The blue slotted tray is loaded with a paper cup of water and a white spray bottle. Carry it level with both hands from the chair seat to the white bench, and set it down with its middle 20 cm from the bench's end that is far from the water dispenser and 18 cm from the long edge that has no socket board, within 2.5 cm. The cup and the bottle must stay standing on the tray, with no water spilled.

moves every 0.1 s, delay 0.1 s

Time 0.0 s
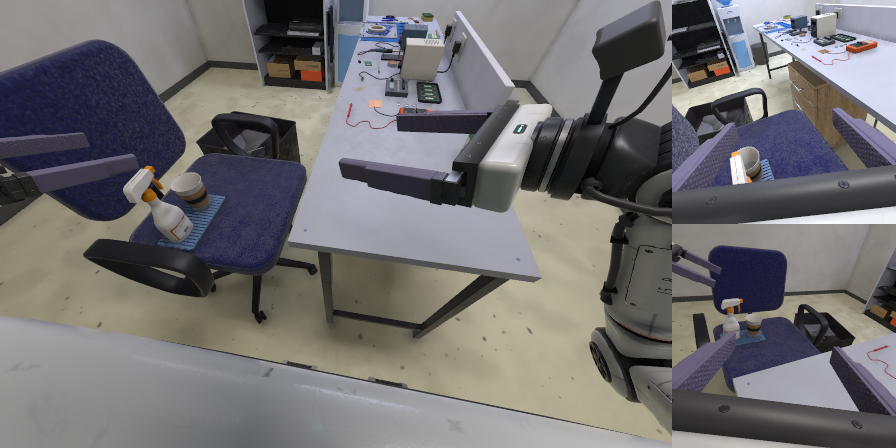C553 R513547320427532561564499577128e600585256 L400560335541537584590501456128e387591230

hold
L501503500499499500500
L502507501496498500500
L504514503492496501500
L507522504488494501500
L508527504485493501500
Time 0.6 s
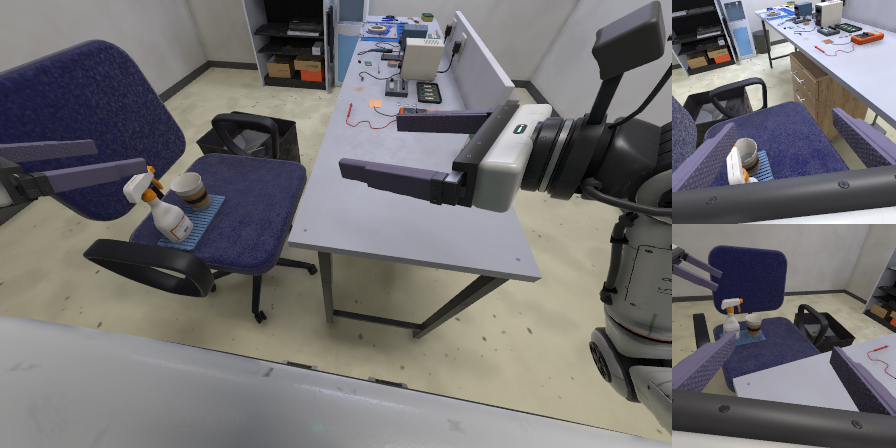C553 R513547320427532561564499577128e600585256 L401566336536546581592497461128e384589230

L509529504484493501500
L508529504484492502500
L508528503484492502500
L507527503484492501500
L506527503483492501500
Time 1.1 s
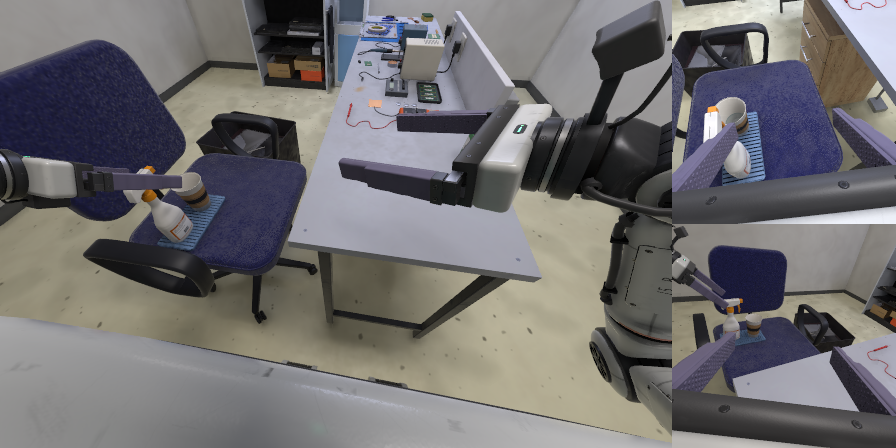C553 R513546320427532561564499577128e600585256 L406581338523570568597490477128e376580234

L506526502483493501500
L505526502484493501500
L504526501484492502500
L503525501484492502500
L502524501484492501500
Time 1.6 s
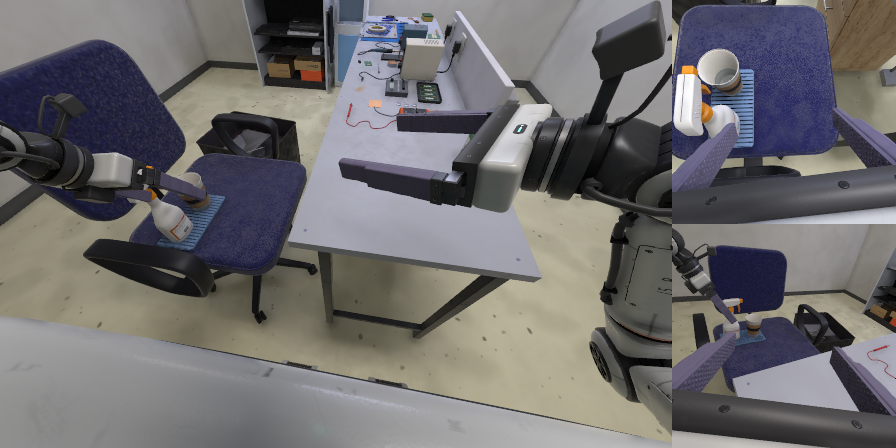C553 R513546320427532561564499577128e600585256 L408596339512589545599489496128e368564246

L501523500484492501500e494471525
L499523499485493501500e503489526
L498524498485493501500
L499524497484492501500
L499524497484492501500
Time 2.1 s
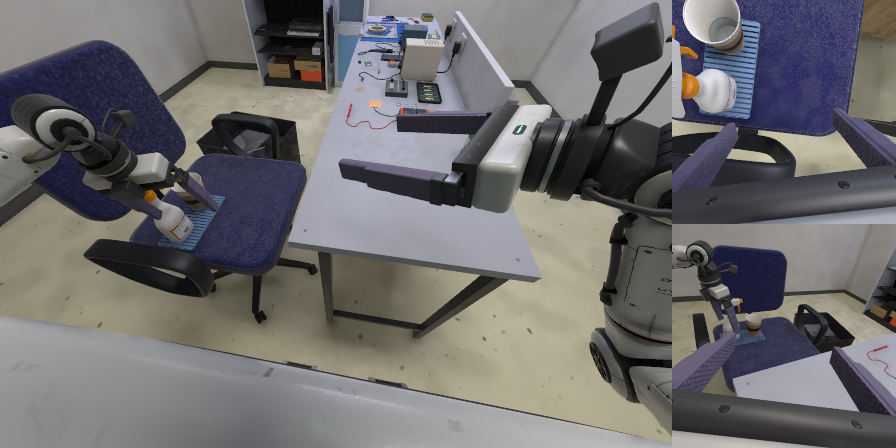C553 R513547320427532561564499577128e600585256 L408609338505598517599492514128e371560261

L500522497485493501500
L499520496486494501500
L499515496489495501500e510503516
L499510497493497501500e504497510
L499504499497498501500e501497505
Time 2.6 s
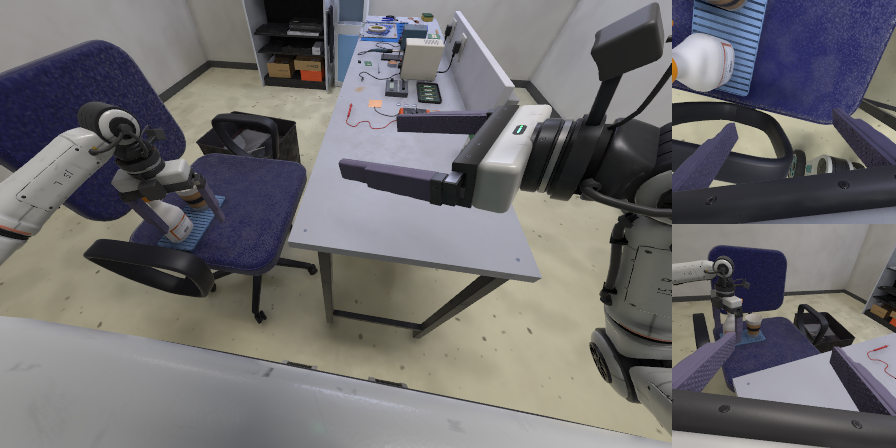C553 R513547320427532561564499577128e600585256 L407619336503600495597498526128e378565271

hold
L500500500
hold
hold
R500502500 L500502500
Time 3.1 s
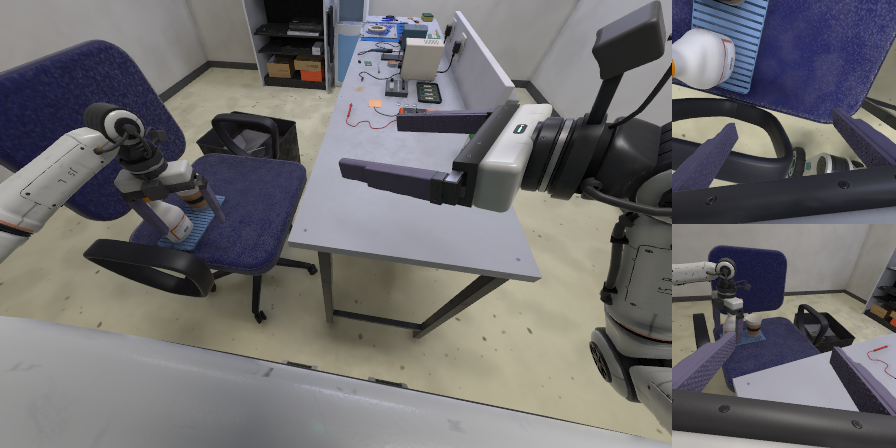C553 R513546320427532561564499577128e600585256 L407619336503600494596499527128e378565272

R500508500e500508500 L500508500e500508500
R500517500e500517500 L500517500e500517501
R500524500e500523499 L500524500e500522500
R500526500e500525496 L500526500e501523500
R500523500e500522497 L500523500e501522500
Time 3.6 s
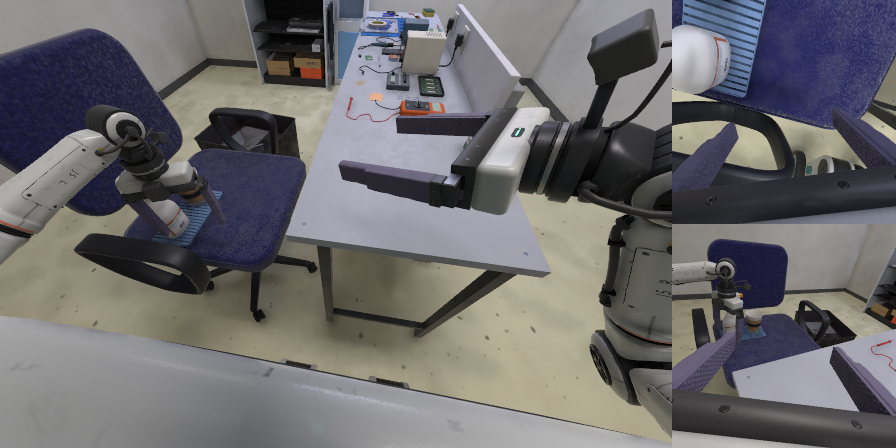C553 R513548320427532561564499577128e600586255 L407620336503600494596499527128e378565271

R500520500e500520499 L500520500e500520501
R500519500e500519501 L500519500e500519501
R500516500e500517504 L500516500e500518501
R500508500e500510506 L500508500e500513502
R500502500
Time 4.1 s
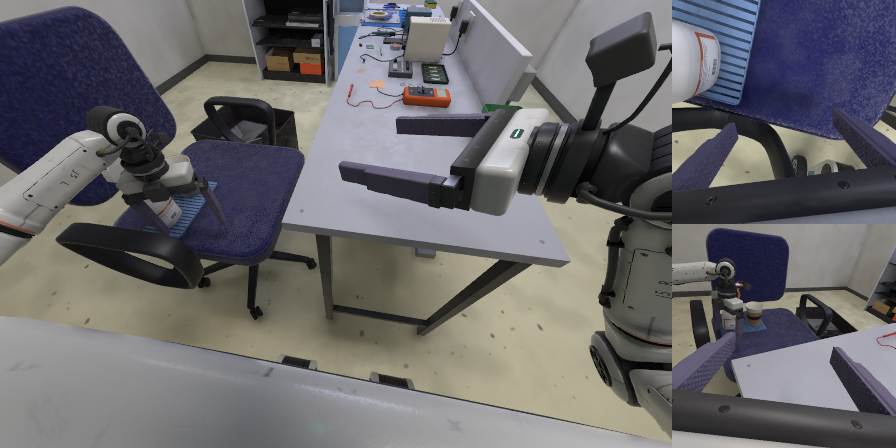C553 R513547320427532561564499577128e600585256 L407619336503600494596499527128e378565271

hold
hold
hold
L497504500
L494507500
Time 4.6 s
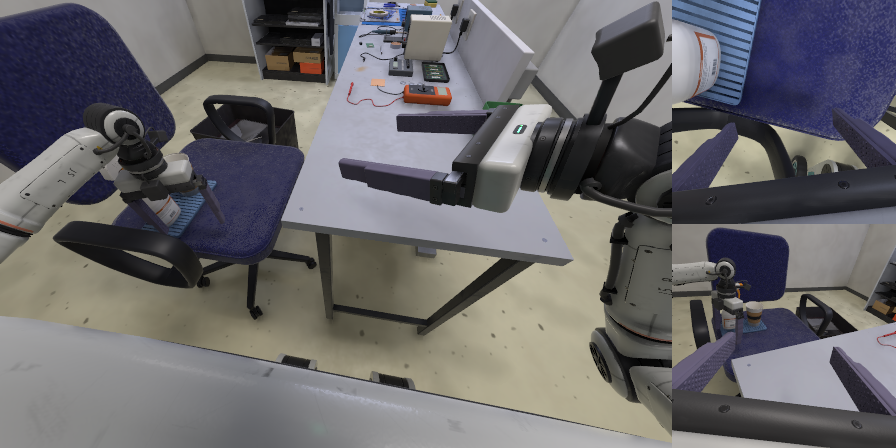C553 R513547320427532561564499577128e600585256 L407619336503600494596499527128e378565271

L491513500
L489519500499500500500
L491523500
L494524501
L497519500
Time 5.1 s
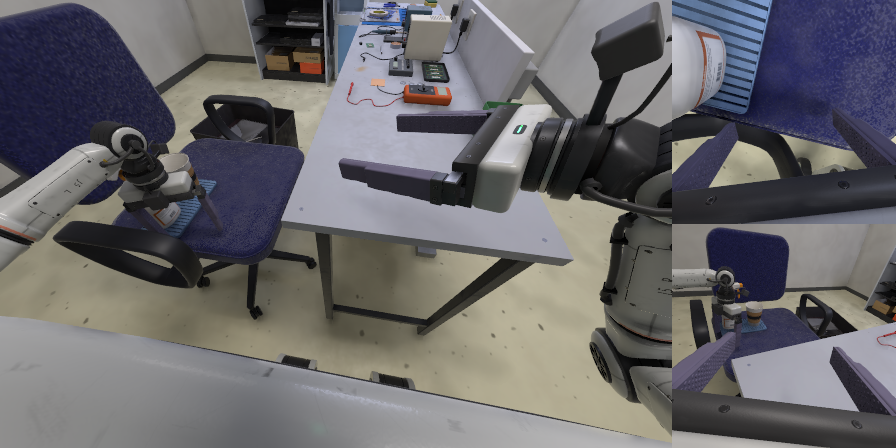C553 R513547320427532561564499577128e600585256 L402630336503600493596499527128e378567269

L499512500
L499505504
L499501509
L499499517
L498500524
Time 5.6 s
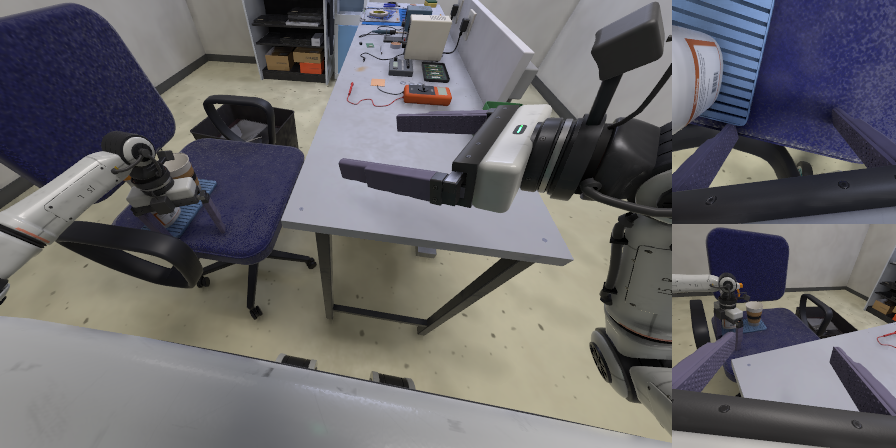C553 R513547320427532561564499577128e600585256 L401633340503600493596499527128e380568272

L497500528
L497500529
L497500530
L497500530
L497500529
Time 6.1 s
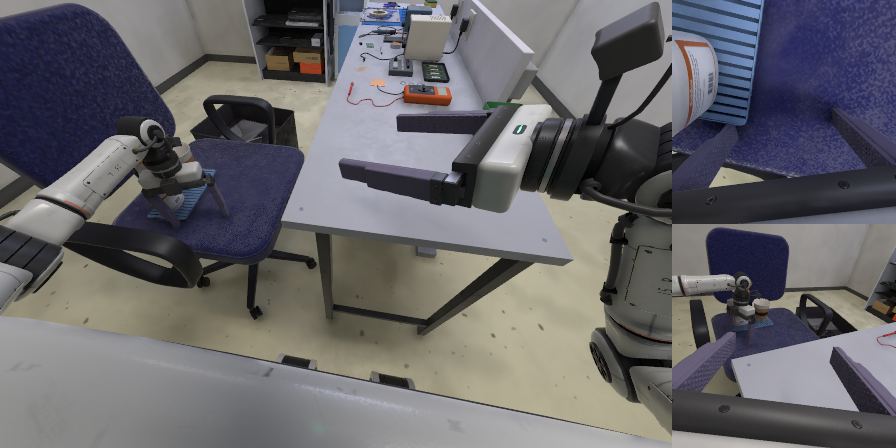C553 R513547320427532561564499577128e600585256 L400633355503600492596499527128e391568286

L498500526
L498500520
L499500512501501501500
L499499506
hold
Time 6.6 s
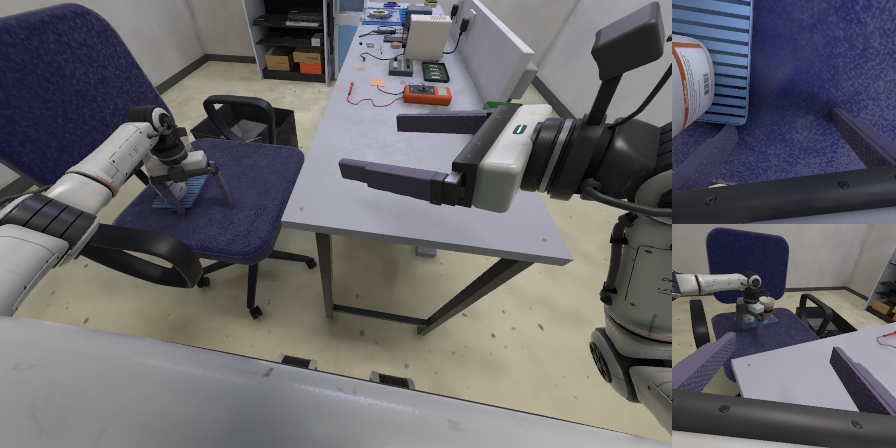C553 R513547320427532561564499577128e600585256 L399633364503600493596499527128e399564294

hold
hold
L504496500501500498500
L510491500501500494500
L520484498502500489500
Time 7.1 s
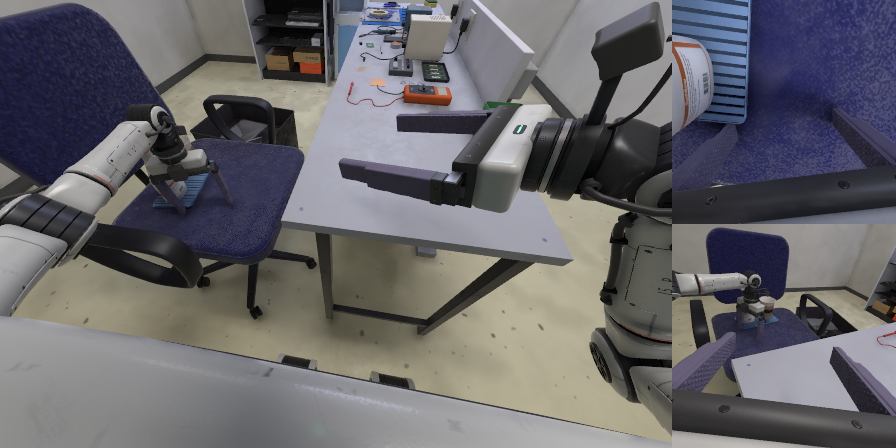C553 R513547320427532561564499577128e600585256 L401631364507600494596495527128e398564293

L528479497502499485500
L532479495502498483500
L533481494502497482500
L534483494502496481500e494513487
L535484494502495481500
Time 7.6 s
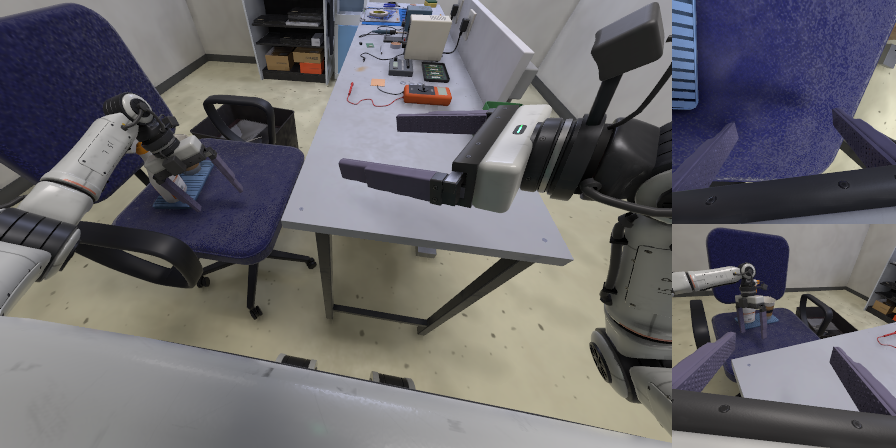C553 R513547320427532561564499577128e600585256 L418620362537593500588464530128e393568288

L535487494502495482500
L533488495502494482500
L531489496502493482500
L529489496502492483500
L526489495502491483500
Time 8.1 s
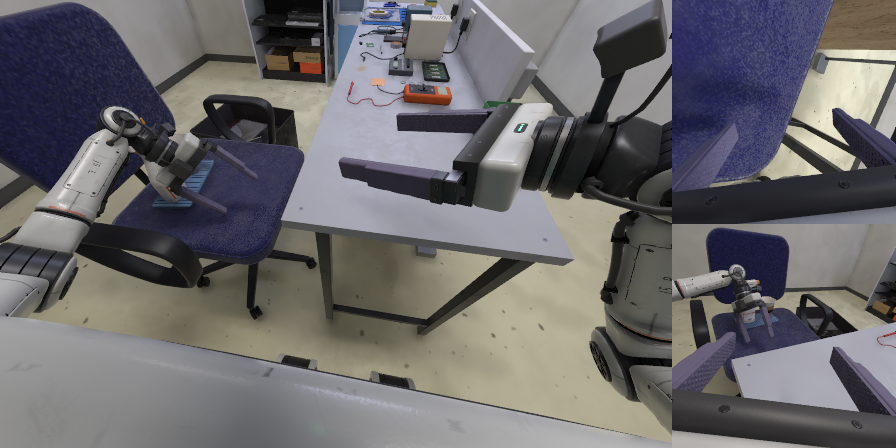C553 R513546320427532561564499577128e600585257 L436613359565576511568437538128e390576279

L521489495503490484500e499520476
L510489495505489486500
L497488494507488490500
L480489493509490498500
L467491494511493506500
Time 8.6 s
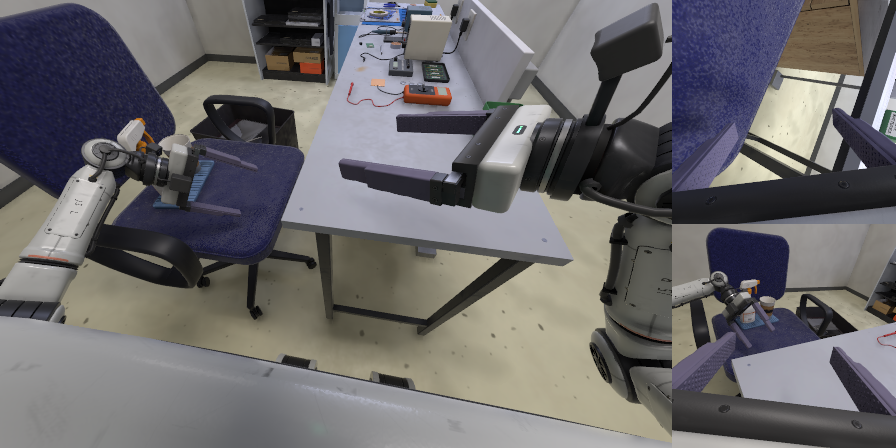C553 R513547320427532560564499577128e600586256 L437607356574559533546421541128e386584261

L461494495511497512500
L461498496510499515500
L462500498509501517500e487490487
L463501498507502517500e489489491
L464501499506502517500e489487492
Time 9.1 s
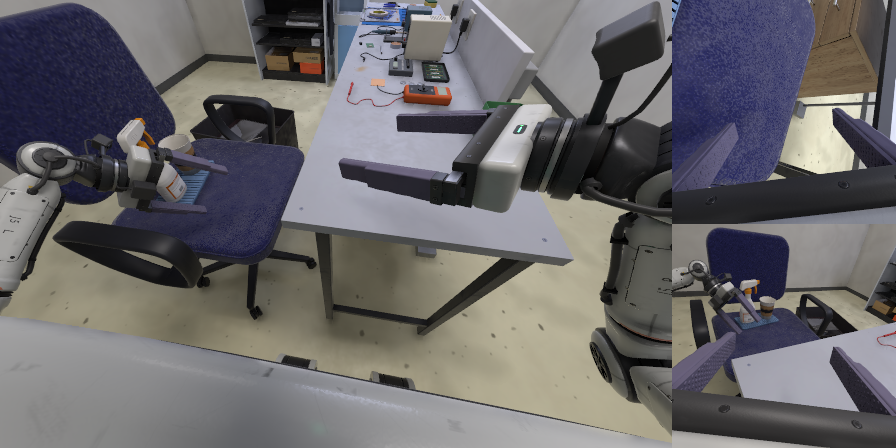C553 R513546320427532561564499577128e600585256 L416605354555570546566430527128e378579251

L465502500506502518500e490487493
L465504501505503518500
L465505502504503518500
L466506503504503518500
L467508503504504518500
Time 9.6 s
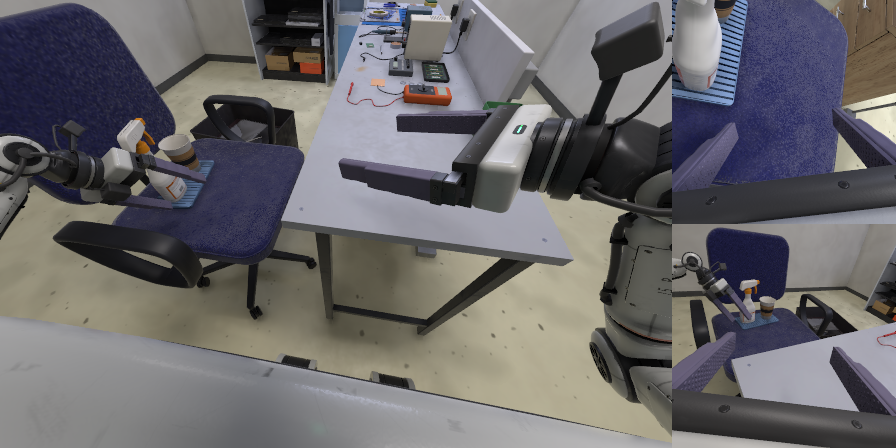C553 R513547320427532561564499577128e600585256 L397607355532580551587454517128e373572248

L467509504504504518500
L467511505504504518500
L469512506504505518500
L471512507504505517500
L475510508504505515500
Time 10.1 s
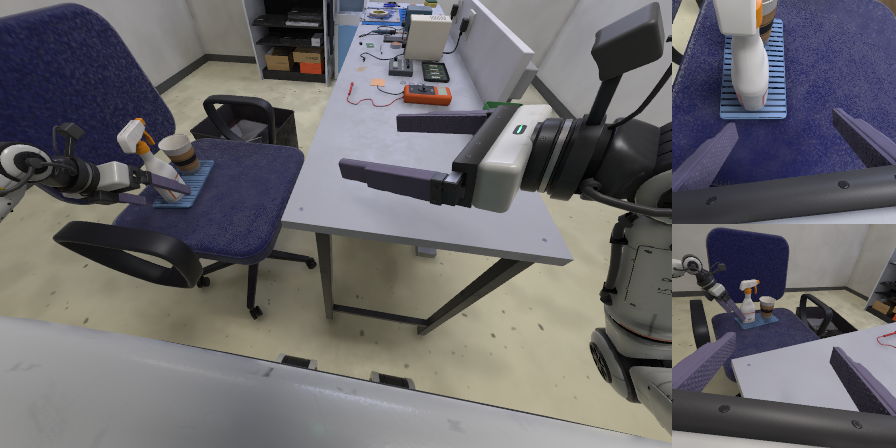C553 R513547320427532561564499577128e600585256 L380613358509583555599485506128e370568246

L479509507504505513500
L485505505503503509500
L492503503501502506500
L496501502
hold
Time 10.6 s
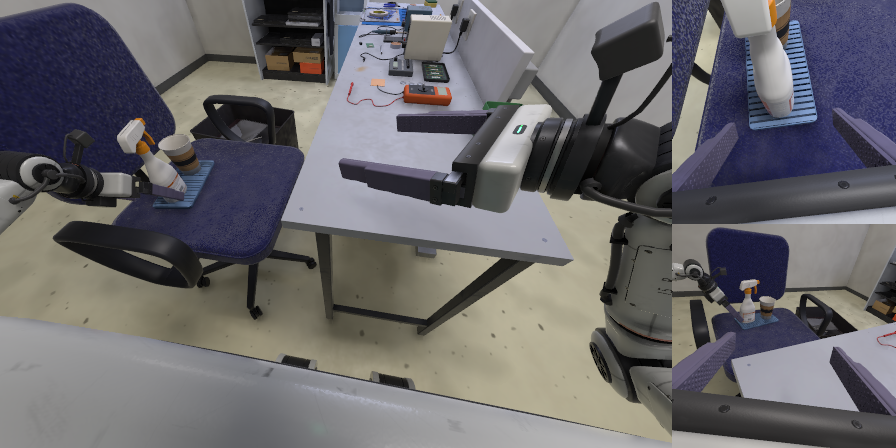C553 R513547320427532561564499577128e600585256 L373616361500581558600500500128e370567246

hold
hold
L500507504
L500514508
L499521513e508512511
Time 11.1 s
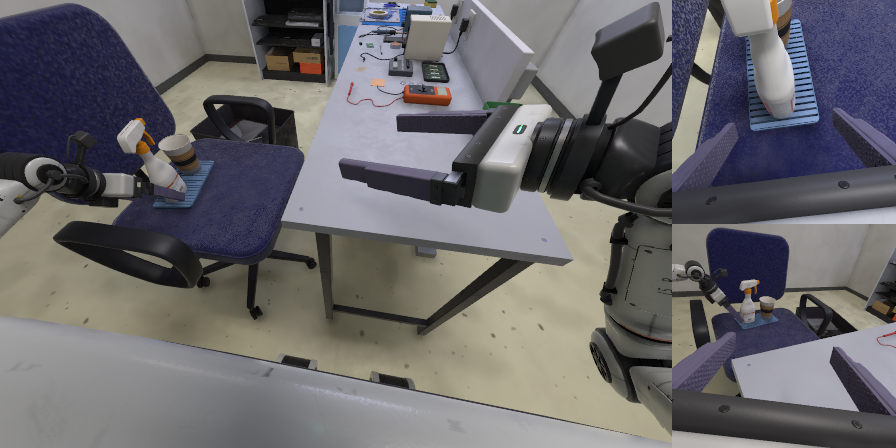C553 R513547320427532561564499577128e600585256 L373619362500582558600500500128e371568248

L499526516e511515514
L500526515e512515513
L500520512501500500500
L500513507
L500508504
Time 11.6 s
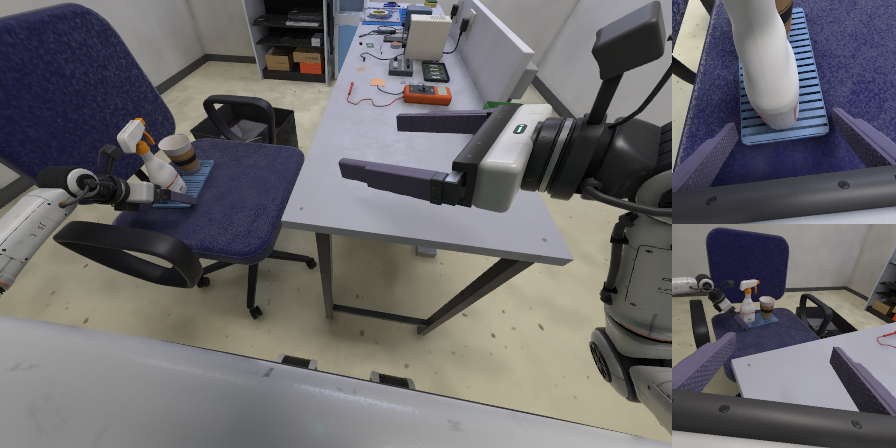C553 R513547320427532561564499577128e600585256 L372630369500581558600500500128e376575255

hold
L500501501
hold
L500500500500500500475
hold
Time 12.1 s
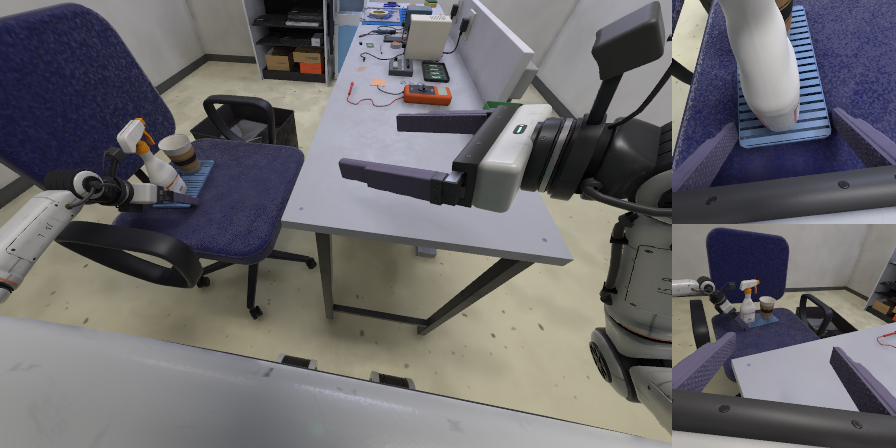C553 R513547320427532561564499577128e600585256 L372631370500581558600500500128e376575255

hold
hold
hold
hold
hold
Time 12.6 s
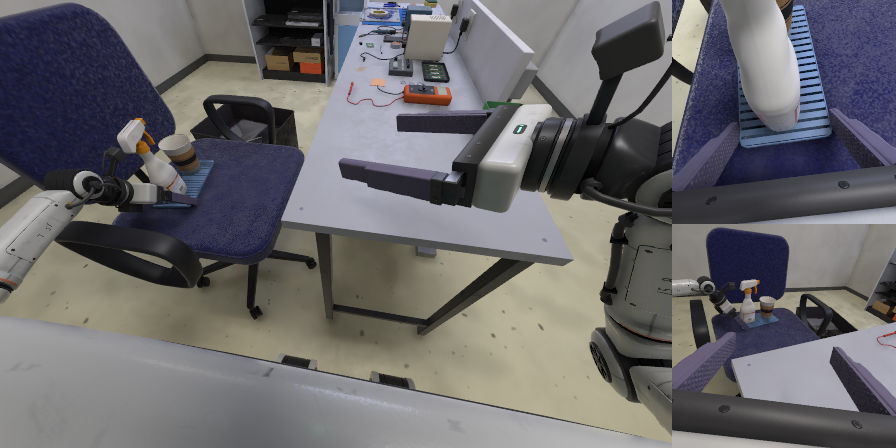C553 R513547320427532561564499577128e600585256 L372631370500581558600500500120e376575255

hold
L501500500500501500500
L502500500500503500500
L504500501500506500500
L506500501500509500500
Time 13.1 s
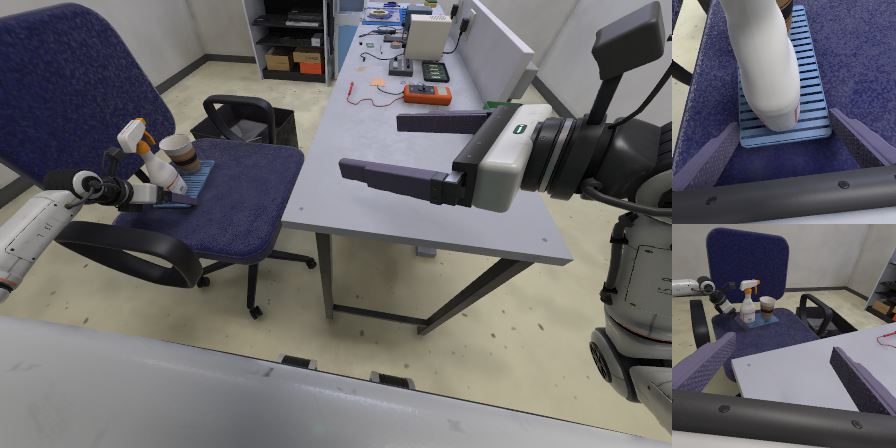C553 R513547320427532561564499577128e600585256 L373631370502581558600500496120e376575255

L508500500500511500500
L509500500500514500500
L510500500500516500500
L510500499500516500500
L511500498500517500500
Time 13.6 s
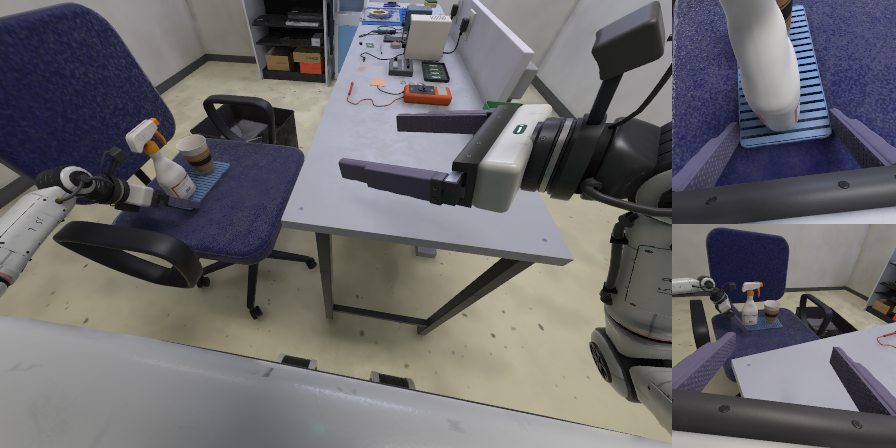C553 R513547320427532561564499577128e600585256 L378631370518581556595500470120e376574258

L510500497500517500500
L511500497500517500500
L511500496500517500500
L511500495500517500500
L511500494500517500500
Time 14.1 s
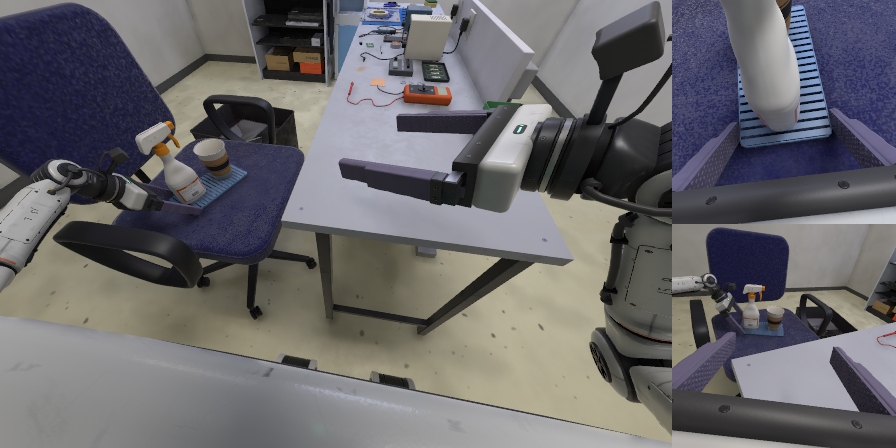C553 R513547320427532561564499577128e600585256 L383631368535581547581500441120e378573263

L511500494500517500500
L511500494500517500500
L511500493500517500500
L512500492500517500500
L512500492500517500500
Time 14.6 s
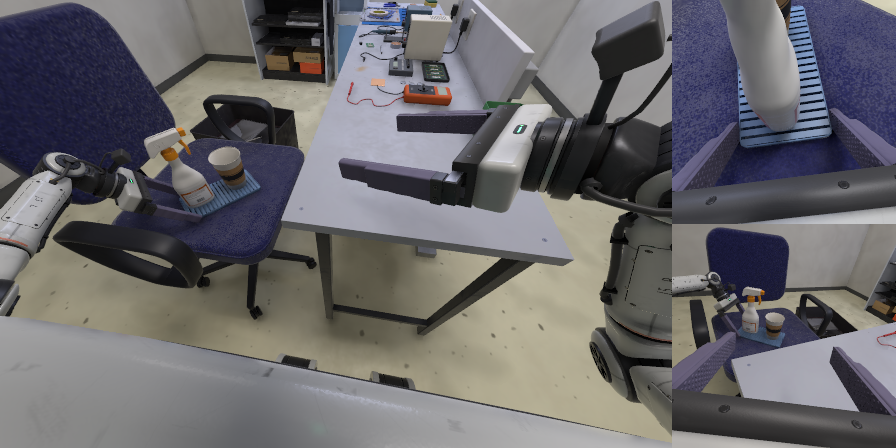C553 R513547320427532561564499577128e600585256 L389631364548581534557500418120e381572270

L512500492500517500500
R497501499499500499500 L512500491500517500500
R494503498497501497500 L513500490500517500500
R487507496495502495500 L512500490500516500500
R482510493493503493500 L512500491500516500500
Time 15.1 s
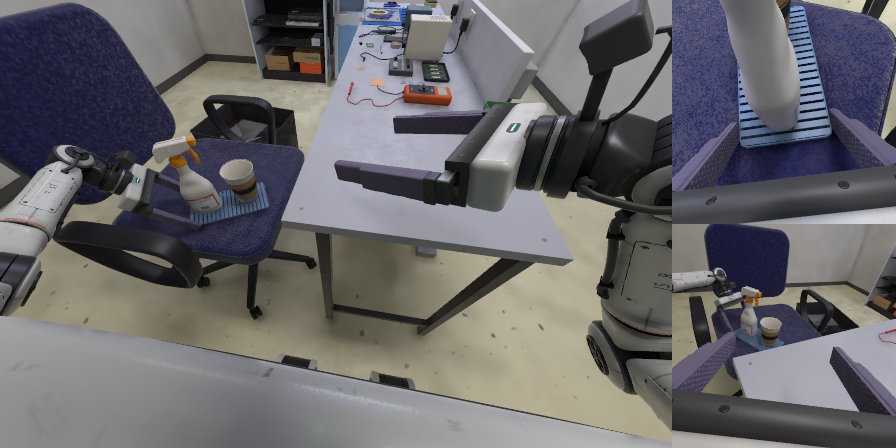C553 R510548319430538560565499576128e598583261 L396631359556581517528500404120e385569278

R479513490491503492500 L513500491500517500500
R477514486491503492500 L514500490500518500500
R476516483491504491500 L514500490500517500500
R475518481491503491500 L515500490500517500500
R475519479492503493500e478481522 L514500490500517500500
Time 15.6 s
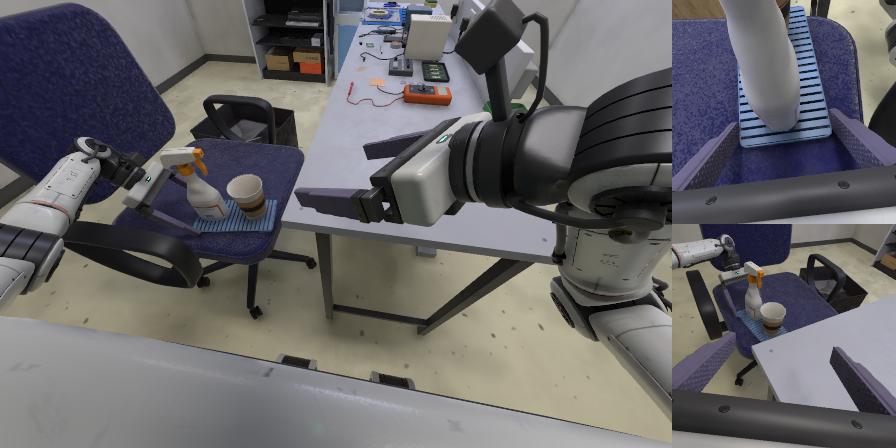C553 R497556311441558557570501571128e586575276 L404631354559581498496500400120e391567286

R477520478493503494500e486475520 L515500490500517500500
R478521478493502493500e488471520 L515500490500517500500
R478522478493501494500e486473517 L516499490500517500500
R479523479493502495500e487475515 L516499490499517500500
R480524480494502495500e484475513 L516499491499517500500
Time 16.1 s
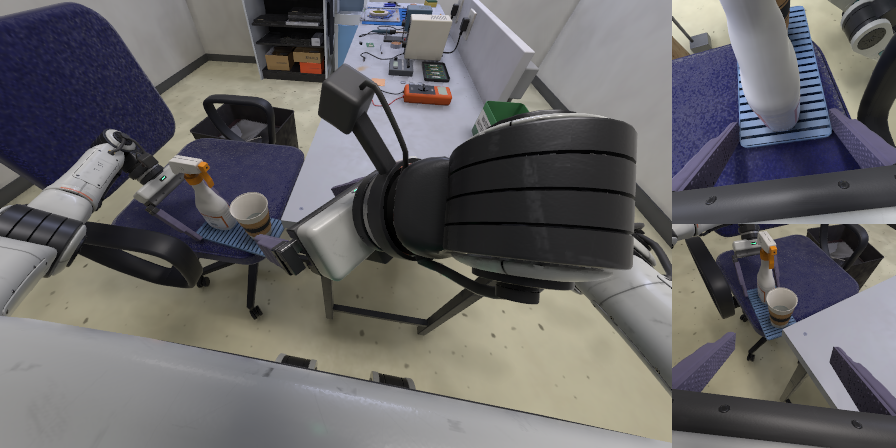C553 R485568299452571552574501567128e578560286 L412631349555581479464500407120e396566292

R481526482494501495500e481481510 L516499491500517500500
R482528483494501495500e480486508 L516499490499517500500
R482530485494502495500e479489507 L517499491499517500500
R483530487494502495500 L517499491499517500500
R484531491494501495500 L517499492499516500500
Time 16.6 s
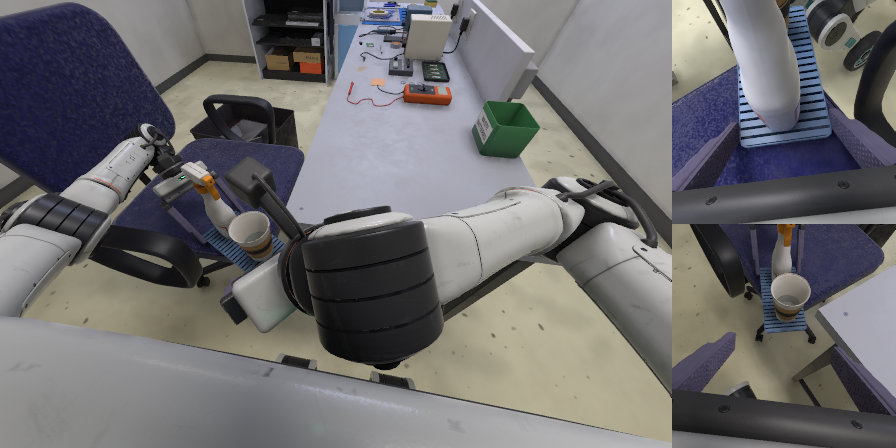C553 R475584291461580545577501564128e566553290 L421631344545581463436500423120e403566296

R485533494495501495500 L515499493499514500500
R487531498495502496500 L512499494499511500500
R489526500495502496500 L509499495499509500500
R493518501 L507499497499507500500
R496510501498500499500 L505499498499504500500
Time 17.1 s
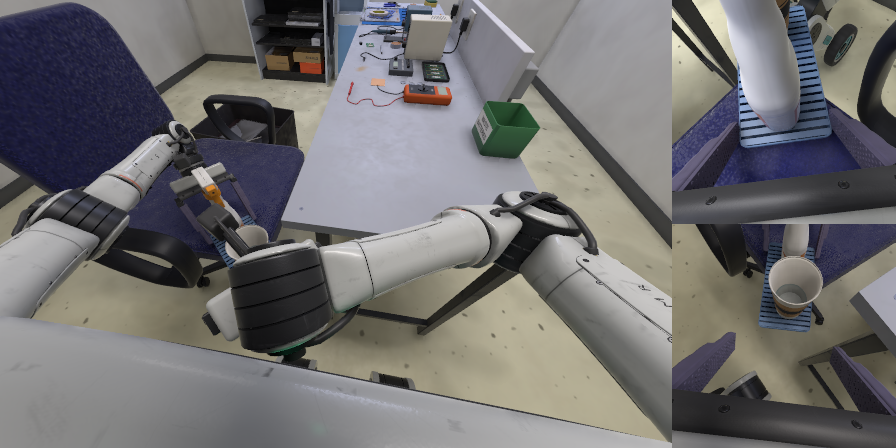C553 R468599290469587539579500562128e557559289 L427631341537581454422500438120e407566298

R499504501
R500501501500500500500
hold
R500500500
R499501500
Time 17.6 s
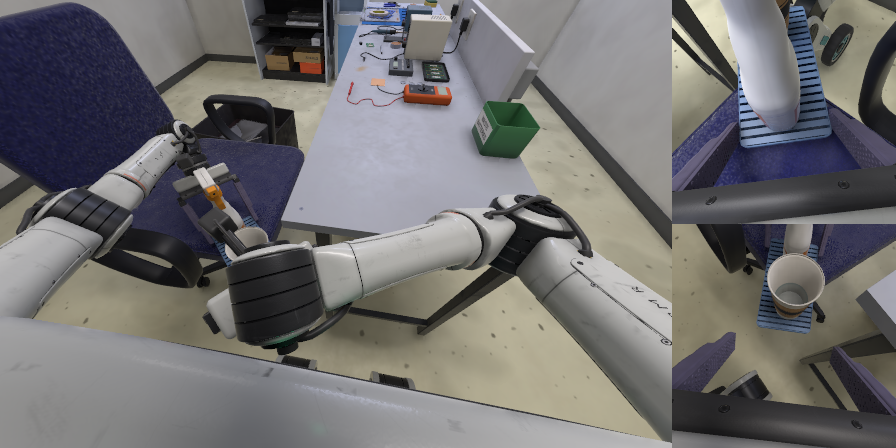C553 R468600290470587539579500562128e557559289 L428631341536581454421500438120e408566298

R497506504
R494513508
R490522513
R487529516
R487532517
